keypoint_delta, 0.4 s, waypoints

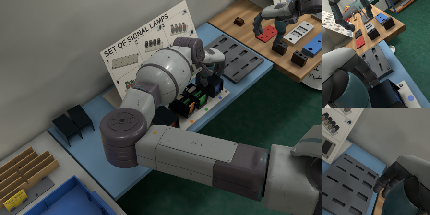R 416 1012 1165, 0 100 0, -70 0 72, 62, tips 22 17 153, 30 99 154, 6 99 155. L 191 1086 1013, 3 100 5, -71 6 -70, 49, tips 21 -23 153, 30 -92 155, 6 -93 154. Base. Camera 1173, 0 78 62, 100 0 0

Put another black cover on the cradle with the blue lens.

R500500500497500503503500497t500500500i500500500m500500500 L500510500510499510490501490t501482497i500512498m501506499 B500500500
